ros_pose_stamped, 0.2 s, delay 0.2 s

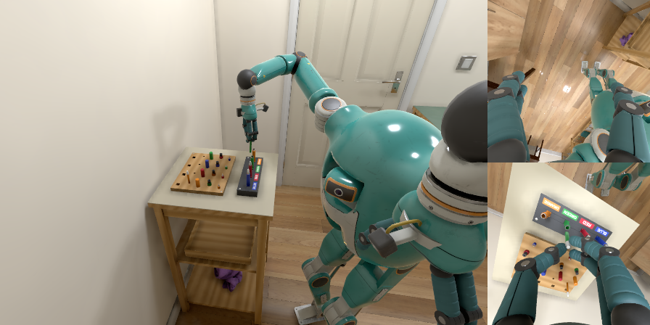R 306 -386 1032, -3 6 -100, -10 99 6, 2, tips 0 -11 145, 12 8 147, -12 7 146. L 318 371 1203, 0 0 -100, 0 -100 0, 126, tips 0 75 145, 12 -74 147, -12 -74 147. Base. Camera 562 499 1525, -21 -81 -55, -97 26 -1
right_pose: {position: {x: 0.3060, y: -0.3860, z: 1.0321}, orientation: {x: 0.052, y: -0.998, z: -0.029, w: 0.015}}
right_gripper: {position: 0.0020}
right_thumb: {thumb_x: 0.0000, thumb_y: -0.0112, thumb_z: 0.1451}
right_index: {index_x: 0.0115, index_y: 0.0083, index_z: 0.1466}
right_middle: {middle_x: -0.0115, middle_y: 0.0075, middle_z: 0.1456}
left_pose: {position: {x: 0.3176, y: 0.3708, z: 1.2027}, orientation: {x: 1.000, y: 0.000, z: 0.000, w: 0.001}}
left_gripper: {position: 0.1261}
left_thumb: {thumb_x: 0.0000, thumb_y: 0.0751, thumb_z: 0.1454}
left_index: {index_x: 0.0115, index_y: -0.0740, index_z: 0.1466}
left_middle: {middle_x: -0.0115, middle_y: -0.0740, middle_z: 0.1466}
base: {forward: 0.0000, left: 0.0000, turn_left: 0.000}

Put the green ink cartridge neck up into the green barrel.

right_pose: {position: {x: 0.2998, y: -0.3844, z: 1.0109}, orientation: {x: 0.052, y: -0.998, z: -0.029, w: 0.015}}
right_gripper: {position: 0.0005}
right_thumb: {thumb_x: 0.0000, thumb_y: -0.0097, thumb_z: 0.1446}
right_index: {index_x: 0.0115, index_y: 0.0056, index_z: 0.1456}
right_middle: {middle_x: -0.0115, middle_y: 0.0076, middle_z: 0.1455}
left_pose: {position: {x: 0.3175, y: 0.3707, z: 1.2028}, orientation: {x: 1.000, y: 0.000, z: 0.000, w: 0.001}}
base: {forward: -0.0001, left: -0.0001, turn_left: 0.000}
